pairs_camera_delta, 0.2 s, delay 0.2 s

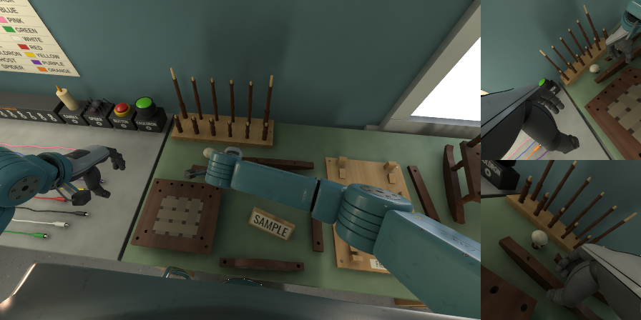R -27 39 693, 0 55 83, 22 -81 54, 34, tips 15 22 125, 24 71 125, 6 71 125. L -305 46 536, 0 55 83, -12 83 -55, 59, tips 15 -10 125, 21 -84 126, 4 -84 125. Base. Camera 1398, 0 -55 -84

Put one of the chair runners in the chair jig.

R: position x=+0 y=+7 z=+10 rotation rx=+0.0 ry=-0.2 rz=+0.0 grip=+1 thumb thumb_x=+0 thumb_y=+0 thumb_z=+0 index index_x=+0 index_y=+0 index_z=+0 middle middle_x=+0 middle_y=+0 middle_z=+0 | L: position x=+0 y=+0 z=+0 grip=+1 thumb thumb_x=+0 thumb_y=+0 thumb_z=+0 index index_x=+0 index_y=+0 index_z=+0 middle middle_x=+0 middle_y=+0 middle_z=+0 | base forward=+0 left=+0 turn_left=+0.0
